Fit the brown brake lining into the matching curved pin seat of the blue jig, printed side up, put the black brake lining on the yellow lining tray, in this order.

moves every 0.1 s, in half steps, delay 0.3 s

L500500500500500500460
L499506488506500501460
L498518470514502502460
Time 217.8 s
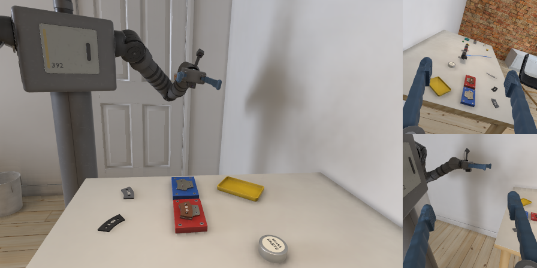C516 R373498397581507558559490420124e287553408 L501510451520507402403486479124e458536586

L497532441524504502500
L498546415531504502500
L498552398536504501460
L499554392536504501460
L500554394537504503469
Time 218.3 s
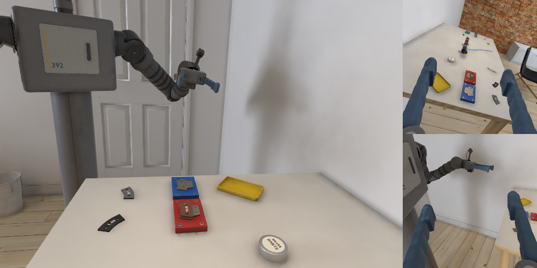C516 R373498397581507558559490420124e287553408 L500515442518518403403487479084e469535580

L498554395537502503500e596484366
L497554394538504502500e578496352
L495554390538504502500
L494556386538506502500
L494554386538506502500
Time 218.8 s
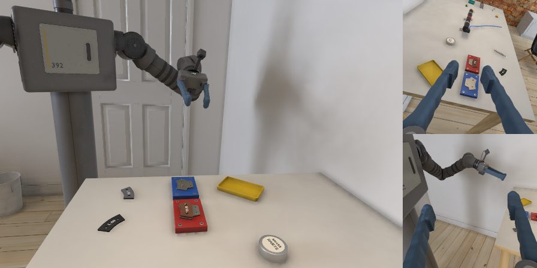C516 R373498397581507559559490420124e288553408 L500527419516543411403491478040e492532554

L494554386538506502500
L492554387538504502500
L492556387537504503500e516454345
L491558388537504503500e515430353
L495558390537504503500e513412357
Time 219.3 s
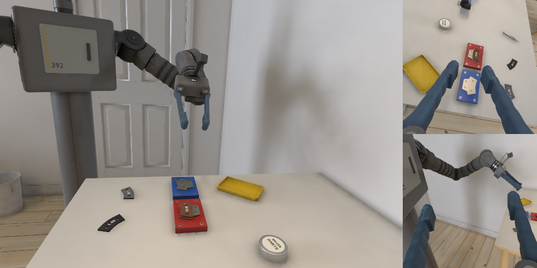C516 R373498397581507558559490420124e287553408 L499539395512566426402495480040e500529519

L496560392537504503500e496412355
L497560401536504501500
L498558412534504503500e461440365
L497552431531504502500e457448386
L496544454526504501500e460458411
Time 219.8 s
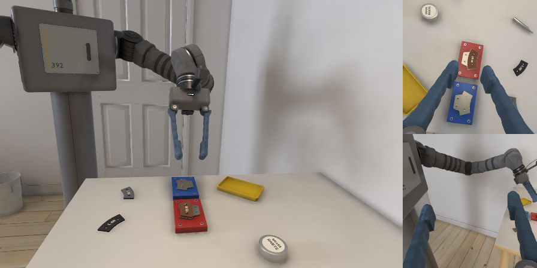C516 R373498397581507558559490420124e287553408 L498551371508584446402498482040e500514488

L496532474518502501500
L497520490
hold
hold
hold
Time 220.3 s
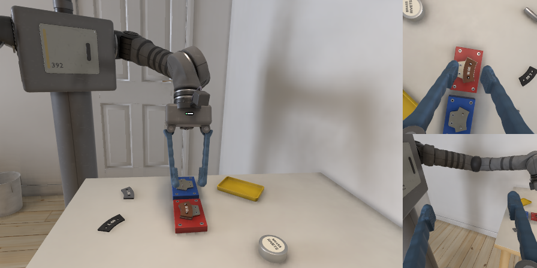C516 R373498397581507558559490420124e287553408 L497560362506592462401500484040e493506470

hold
L499516498508500501492
L500532497514500502500
L499546496520502503500
L500550497522500504500
L499548498521500502500
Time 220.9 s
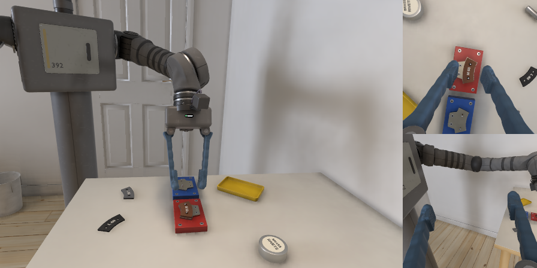C516 R373498397581507558559490420124e287553408 L497562362506593465401500484039e491505467

L497540500518500501500
L498532501511500502500
L501524502
L500518500503500500500
L500514500
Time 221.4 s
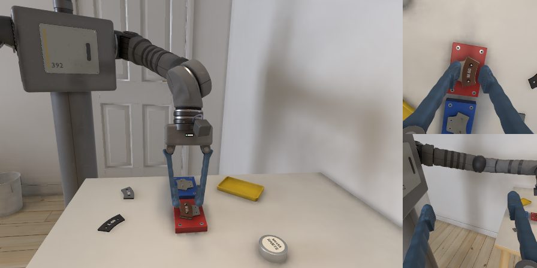C516 R373498397581507558559490420124e287553408 L497572361503598479401500484032e482504457

hold
L499508498500500500486
hold
hold
L499506498
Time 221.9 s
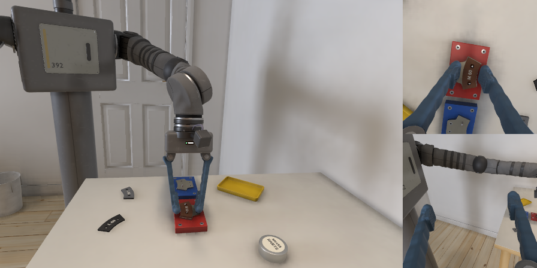C516 R373498397581507558559490420124e287553408 L497574361503598481401500484032e481504456

hold
hold
L500506500500500500494
hold
hold
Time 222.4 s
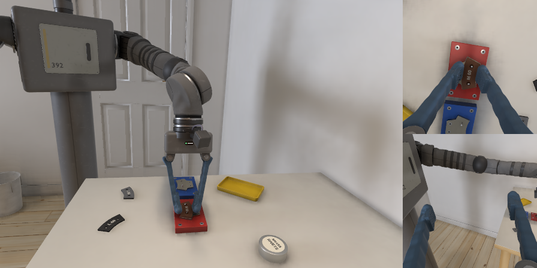C516 R373498397581507558559490420124e287553408 L497574361503598481401500484022e480504456

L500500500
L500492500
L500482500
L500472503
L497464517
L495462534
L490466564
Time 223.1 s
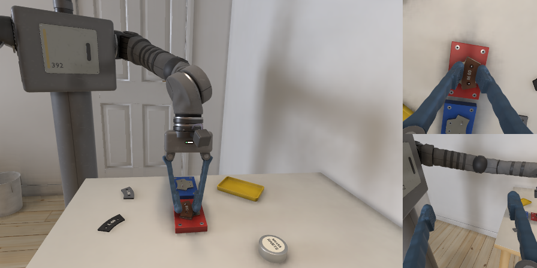C516 R373498397581507558559490420124e287553408 L497573361503598481401500484022e481503456

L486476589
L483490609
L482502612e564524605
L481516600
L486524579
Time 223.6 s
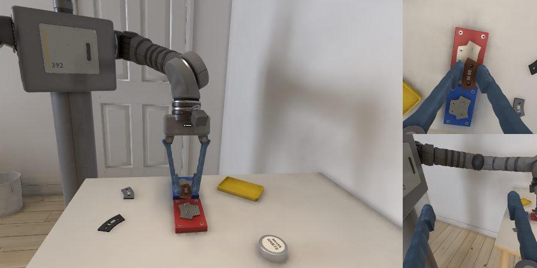C516 R373498397581507558559490420124e287553408 L495566372504598480401501484022e495503471

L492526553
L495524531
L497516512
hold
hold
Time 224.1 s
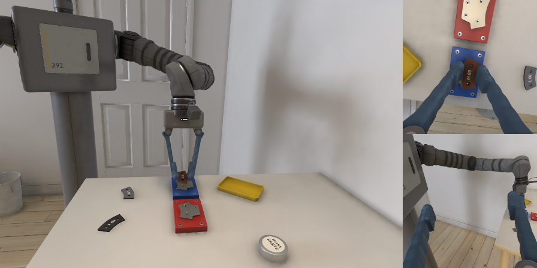C516 R373498397581507558559490420124e287553408 L493569390503598480401500484022e502508486

hold
hold
L501502502494500499500
L501504502489500498500
L501504502483500497500
L502504499483500497500
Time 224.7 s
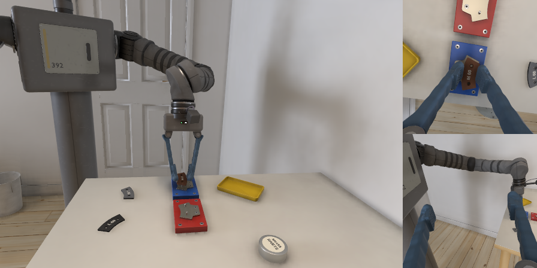C516 R373498397581507558559490420124e287553408 L492571391503598480401500484022e502509486

L500504500487500499500
L500504500
L500506500497500500500
L500506500
hold
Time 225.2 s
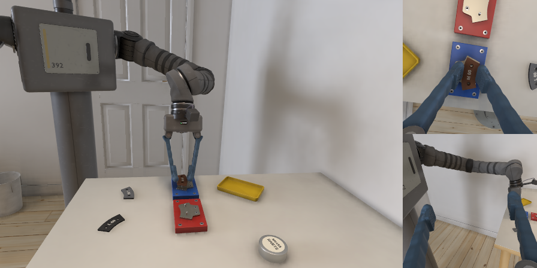C516 R373498397581507558559490420124e287553408 L492572391504596471401500484022e503512492

L500504503
L501504502
L503504500
L503504498
L500504497
L499504498
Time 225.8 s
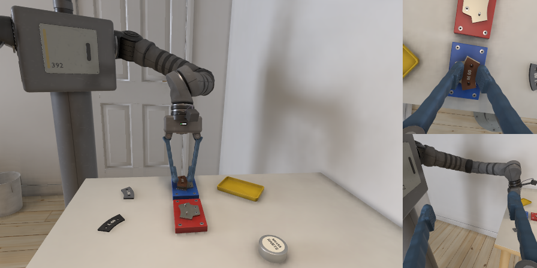C516 R373498397581507558559490420124e287553408 L492572391505595470401500484022e503513493

L496502501
L497500502
L499502506
L500504503
L501506502
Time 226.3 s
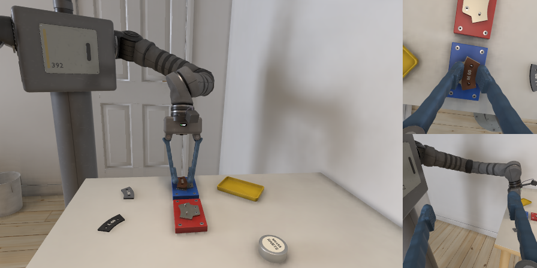C516 R373498397581507558559490420124e287553408 L492573391505595470401500484022e503513493

L500510500
L500510500
hold
hold
hold
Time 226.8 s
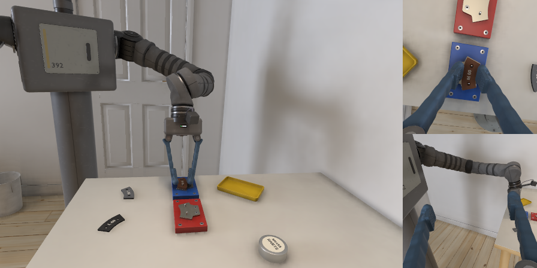C516 R373498397581507558559490420124e287553408 L493574391505595470401500484022e503513493

L500500500
hold
hold
hold
L500500500500500500510
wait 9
L502490499500500500508
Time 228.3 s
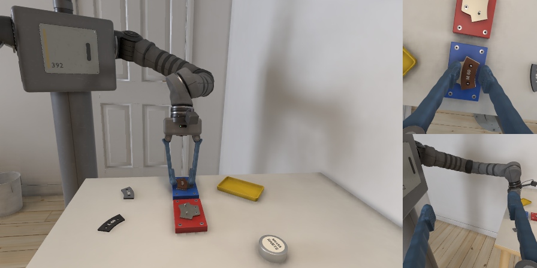C516 R373498397581507558559490420124e287553408 L492574391505595470401500484032e503513493

L499476498500502500500
L487460485500512500500
L468448466497522500500
L445452441496532501500
L425462421494538499500
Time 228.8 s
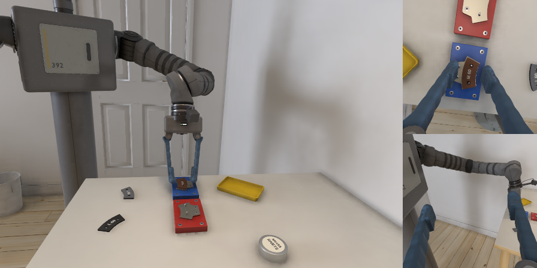C516 R373498397581507558559490420124e287553408 L492570390504595470401500486040e503511492

L413476407494542499500
L407486402494542499500
L407494402496542501500
L408500404494542502500
L417508412494540502500
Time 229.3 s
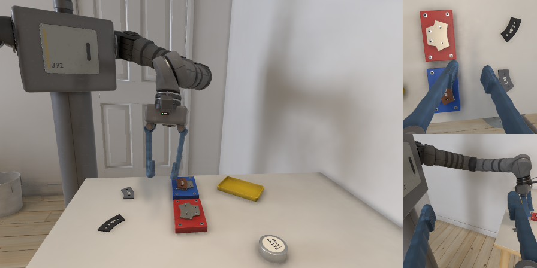C516 R373498397581507558559490420124e287553408 L477563374496594467401500513040e497507477

L428512424494536502500
L447518444496530501500
L463518463496526501500
L482514481
L491508491
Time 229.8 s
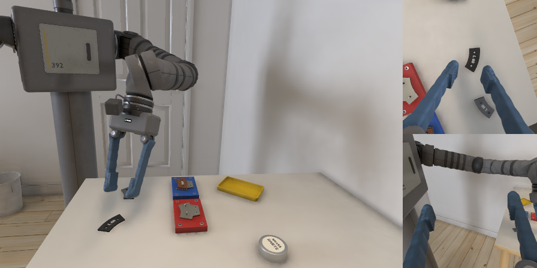C516 R373498397581507558559490420124e287553408 L460565356485593467409500541040e484506460

hold
hold
hold
L500522497509498496492
L501544494519496491500
L498558494525496487500
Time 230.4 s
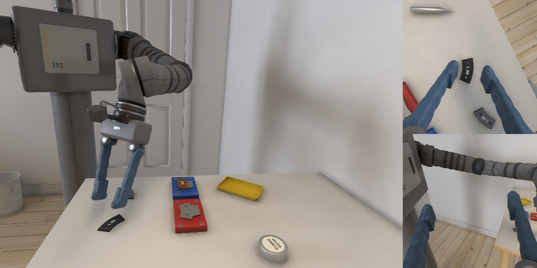C516 R373498397581507558559490420124e287553408 L457567354483593467412500547040e482507458

L499556496525496487500
L502542499516496488500
L502528499
L500522500
L500518500
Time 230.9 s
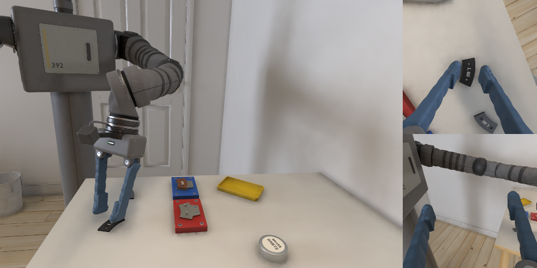C516 R373498397581507558559490420124e287553408 L457576353489597480411499545032e470505448

L498514501
L498512501500500500490
L498512501500500500490
L498512501500500500490
hold
